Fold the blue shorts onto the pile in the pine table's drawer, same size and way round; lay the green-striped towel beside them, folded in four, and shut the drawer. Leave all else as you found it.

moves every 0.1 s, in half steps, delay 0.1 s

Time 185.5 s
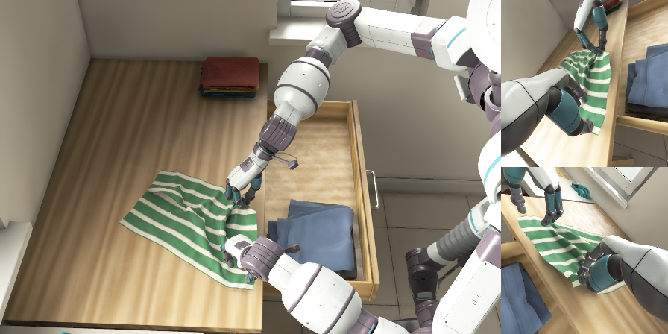C548 R496866546501600500409501458000t525555651i534568654m506565652e576780654 L494869488498600503555503417047t521476653i530409655m506409654e602837406

L502528501
L500528500
L498522499
L498518499
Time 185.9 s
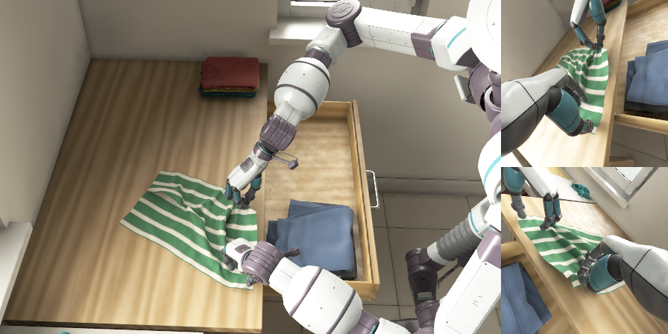C548 R496866546501600500409501458000t525555651i534568654m506565652e576780654 L494873488498600503555504417047t521476653i530409655m506409654e603839407

L500514500
hold
hold
hold
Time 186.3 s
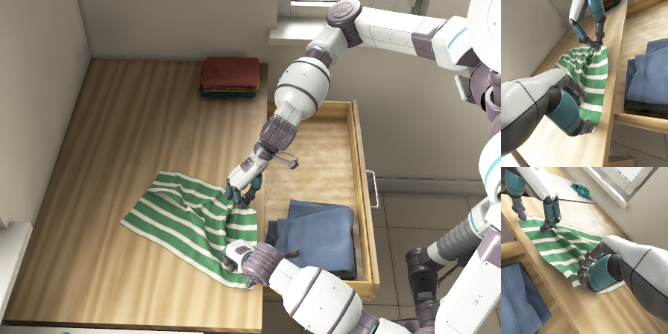C548 R496866546501600500409501458000t525555651i534568654m506565652e576780653 L494875488498600503556503417047t521476653i530409655m506409654e603839407

Lt501499500
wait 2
L500508500498500499500
L500510500497500496500t501498500i500501500m500501500
L499508502
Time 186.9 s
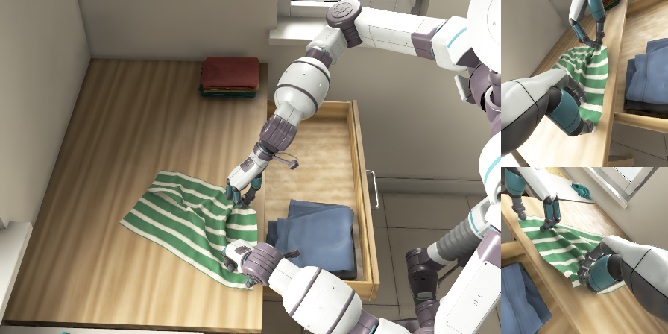C548 R496866546501600500409501458000t525555651i534568654m506565652e576780653 L494875488498600502556502417046t521475653i530409655m506409654e603839407

L498508504t501491499i500506499m500503499
L498508504t502480496i499513497m500506498
L498508504t503469491i499519495m500510497
L497506505t503472492i500517496m500510498
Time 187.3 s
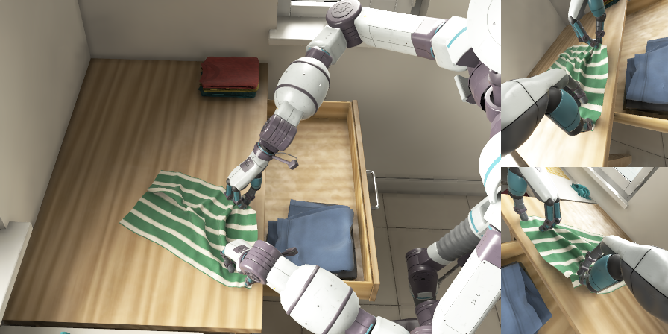C548 R496866546501600500409501458000t525555651i534568654m506565652e576780654 L494875488500600501556501417033t521467652i530416653m506412653e602838408

L497502505i500512498m501508499
L498500504t500494499m500506500
L498500504t500499501i500504499m500505500
L498500504t500502502i500502500m500503501
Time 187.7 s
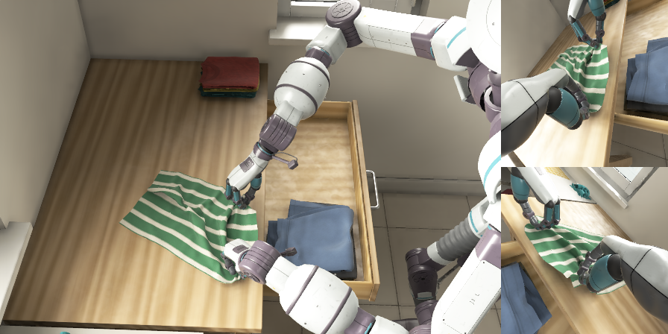C548 R496866546501600500409501458000t525555651i534568654m506565652e576780654 L494876489500600501556501417000t523444646i530430651m506423652e601839408

L497502505t499505503i500500501
Lt499507503i500499501m500500501
L498502504t499506503i500498501m500500501
L498502504t500505502
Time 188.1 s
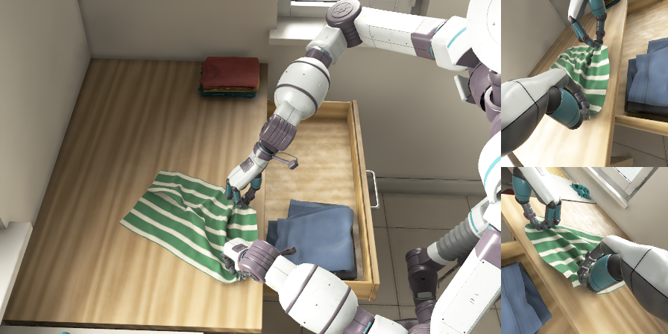C548 R496866546501600500409501458000t525555651i534568654m506565652e576780654 L493876490500600501556501417001t522449649i530430652m506426652e601839409

L497502505i500498501
Lt501496499i500503500m500502500
L498504504t501490497i500507498m500504499
L496504503t502480492i500513495m500507497
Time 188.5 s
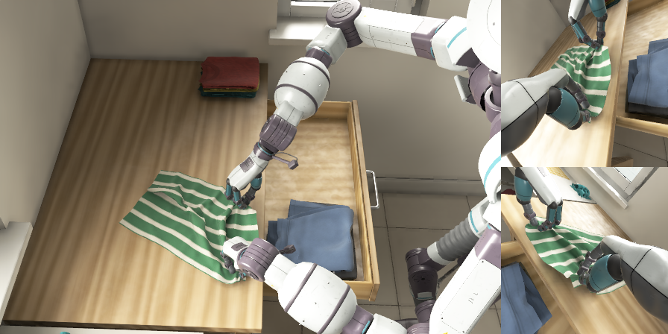C548 R496866546501600500409501458000t525555651i534568654m506565652e576780654 L493875491500600501556501417004t522452651i530429653m506426653e600839410

L496502503t502480492i500513495m500508497
L496502503t503482492i499513495
L497502505t503483492
Lt503482492i499515494m500503499
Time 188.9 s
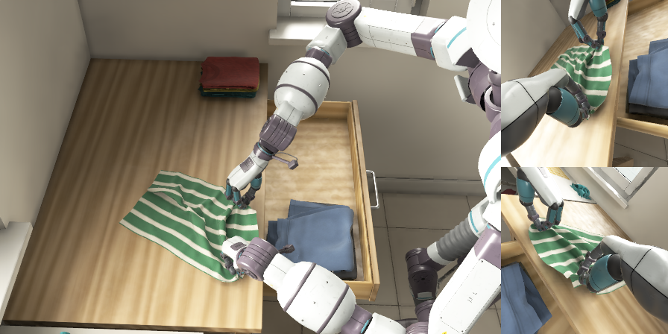C548 R496866546501600500409501458000t525555651i534568654m506565652e576780654 L492876492500600501556501417000t522444649i530432652m506434650e600839410

L498502504
Li500516494m501503499
L499502502t504481492m501503500
hold
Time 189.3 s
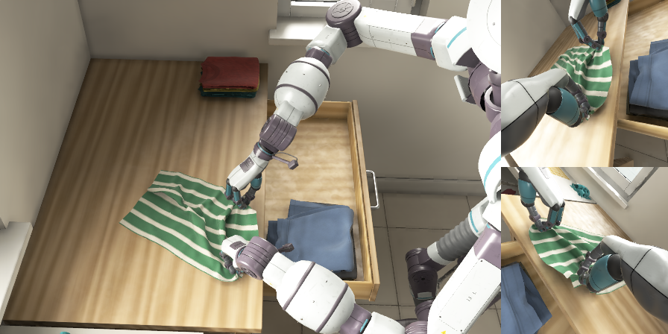C548 R496866546501600500409501458000t525555651i534568654m506565652e576780654 L492875492500600501556501417000t522444649i531433653m506435651e599839411

Lt503480491i498516493m500504499
Li498517493
Lm500504498
Lt504479491
hold
Lt504479490
Lt504478490i499518492m500504498
L500498500
L499494502
L497488501i500519492
